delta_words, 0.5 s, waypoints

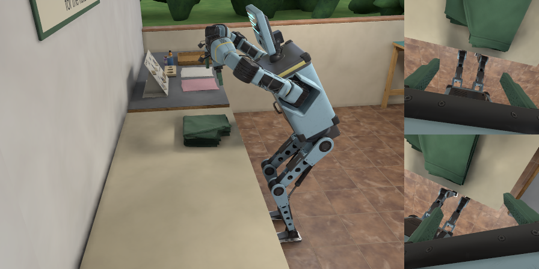R 51 627 2130, 1 98 -21, -62 17 76, 110. L 77 618 1856, 15 99 0, -6 1 100, 110. Base. Camera 1764, -1 46 89, 100 3 0

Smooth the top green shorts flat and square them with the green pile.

done
